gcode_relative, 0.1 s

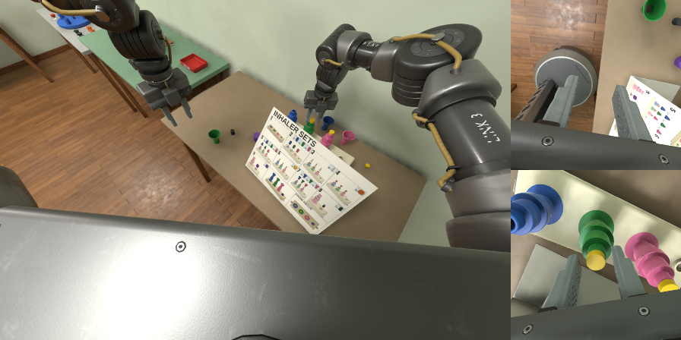R 664 -187 1011, 0 0 -100, 0 -100 0, 35. L 471 261 1171, 0 0 -100, 71 -71 0, 40. Camera 115 6 1543, 47 4 -88, 9 -100 0

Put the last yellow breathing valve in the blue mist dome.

T1 G91 G1 X1.5 Y-6.0 Z10.0 A0.0 B0.0 C0.0 S40.0
